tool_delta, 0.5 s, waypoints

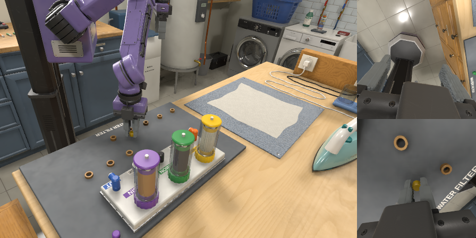R -114 469 594, 0 100 0, -100 0 9, 16. L -61 262 1052, 0 100 0, 22 0 -98, 94. Base. Camera 509, 5 56 83, 100 -8 0

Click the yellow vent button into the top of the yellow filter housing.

R515438390500500500484 L500500500500500500500
